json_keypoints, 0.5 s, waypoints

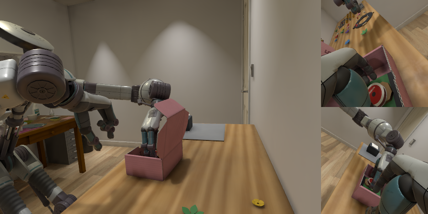R 688 -250 179, 5 26 -96, 13 96 26, 21, tips 21 29 154, 23 87 155, 9 55 93. L 752 -24 59, 7 1 -100, -6 100 0, 68, tips 21 -14 153, 30 -102 154, 6 -102 154. Base. Camera 1033 -727 351, -32 93 -16, 95 32 -6
{"right": {"points": [682.7, -280.7, 295.1, 685.7, -269.0, 174.0, 691.0, -230.0, 184.8], "thumb": [21.0, 29.4, 153.5], "index": [22.5, 86.8, 154.8], "middle": [8.7, 54.5, 92.6]}, "left": {"points": [743.3, -24.5, 178.9, 749.6, 20.2, 59.4, 754.5, -67.4, 59.1], "thumb": [21.4, -13.6, 153.3], "index": [29.9, -101.7, 154.5], "middle": [5.6, -101.7, 154.4]}, "base": [0.0, 0.0, 0.000]}

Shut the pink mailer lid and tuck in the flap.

{"right": {"points": [682.7, -280.7, 295.1, 685.7, -269.1, 174.0, 691.0, -229.9, 184.8], "thumb": [21.2, 29.4, 153.5], "index": [22.5, 86.6, 154.8], "middle": [8.6, 54.6, 92.9]}, "left": {"points": [743.4, -24.2, 224.1, 749.7, 20.3, 104.5, 754.6, -67.2, 104.3], "thumb": [21.7, -13.4, 153.3], "index": [29.8, -101.6, 154.4], "middle": [5.6, -102.3, 154.4]}, "base": [0.0, -0.1, 0.000]}
